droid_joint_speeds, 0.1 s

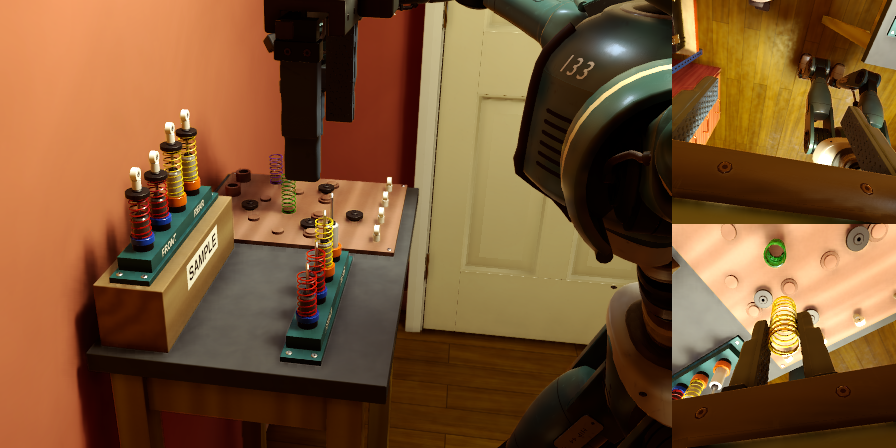R joints 112 56 -112 96 -79 86 -124, 477 -310 156, 0 -1 -100, -31 -95 1, 25. L joints 1 121 31 104 130 -108 29, 316 365 388, 0 0 -100, 0 -100 0, 110. Torso joints 405. Base. Camera 218 835 547, 17 -89 -43, -98 -19 1

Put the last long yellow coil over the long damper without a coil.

[0.11, -0.25, 0.20, 0.45, 0.16, 0.09, 0.70, 0.81, 0.00, 0.00, 0.00, 0.00, 0.00, 0.00, 0.00, 0.00, 0.000, 0.000, 0.000, 0.00]
